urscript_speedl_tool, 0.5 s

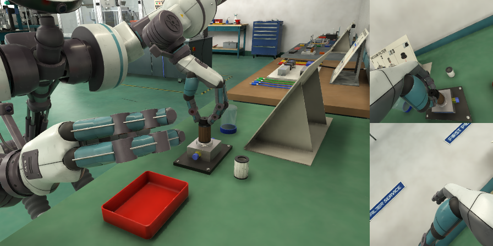R -49 141 337, 92 -5 39, 34 -40 -85, 119, tips 21 -13 152, 30 130 154, 6 130 155. L 50 269 723, -2 100 -1, -99 -2 13, 18, tips 21 -38 153, 33 -76 154, 9 -77 154. Camera 393, -1 37 93, 100 2 0

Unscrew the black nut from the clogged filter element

speedl(in_tool([0.000, 0.000, 0.000, 0.00, 0.00, 0.00]), a=5) # right
rq_move(0) # right
set_thumb([0.000, 0.000, 0.000]) # right
set_index([0.000, 0.000, 0.000]) # right
set_middle([0.000, 0.000, 0.000]) # right
speedl(in_tool([-0.002, 0.002, -0.002, 0.01, 0.01, -1.74]), a=5) # left
rq_move(247) # left
set_thumb([-0.004, 0.019, 0.006]) # left
set_index([0.001, -0.006, 0.002]) # left
set_middle([0.001, -0.011, 0.006]) # left
